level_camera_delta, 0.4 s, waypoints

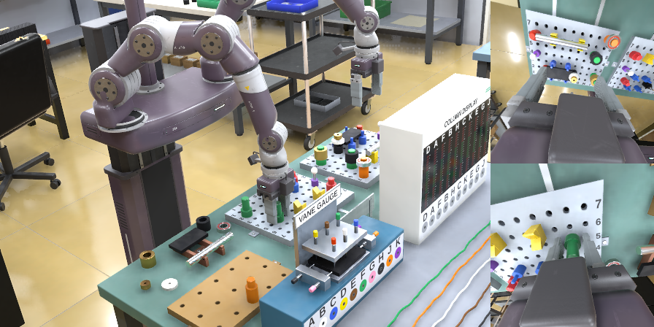R 4 856 1366, -1 100 1, -67 0 -74, 40. L 291 676 1684, 0 100 0, -67 0 -74, 94. Base. Camera 892, -4 46 89, 100 10 0

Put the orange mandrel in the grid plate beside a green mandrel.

R499450497 L500500500500500500500
